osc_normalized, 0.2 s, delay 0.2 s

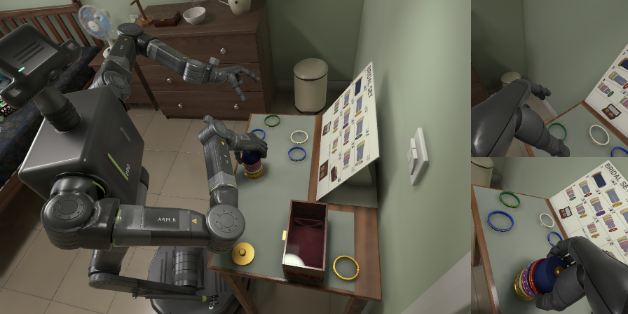R 399 131 94, 0 0 -100, 92 38 0, 66, tips 15 5 124, 21 85 126, 4 86 126, -12 80 122, -27 83 109. L 441 374 202, 57 -35 -74, -58 -81 -7, 94, tips 15 8 124, 23 -101 126, 7 -101 125, -9 -40 66, -21 -39 60. Camera 430 -557 915, -8 64 -76, 98 -9 -18

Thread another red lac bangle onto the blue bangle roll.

[0.000, 0.000, 0.000, 0.000, 0.000, 0.000, -0.05, 0.000, 0.000, 0.000, 0.000, 0.000, 0.000, 0.000, 0.000, 0.000, 0.000, 0.000, 0.000, 0.000, 0.000, 0.000, 0.000, 0.000, 0.000, 0.000, 0.000, 0.000, -0.97, 0.000, 0.000, 0.000, 0.000, 0.000, 0.000, 0.000, 0.000, 0.000, 0.000, 0.000, 0.000, 0.000, 0.000, 0.000]
